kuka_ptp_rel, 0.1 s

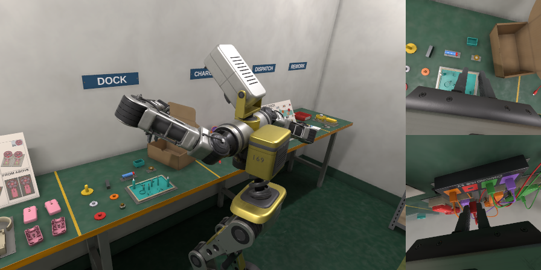R joints 122 133 -133 128 -139 42 28, 336 -492 872, 74 -20 -64, 26 97 0, 16. L joints 131 44 -124 121 -91 56 59, 455 140 1011, 45 -14 -88, -30 -95 0, 25. Torso joints 377. Base. Camera -362 857 1507, 54 -74 -40, -80 -60 5

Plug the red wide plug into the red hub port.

R: GRIP(0.0)
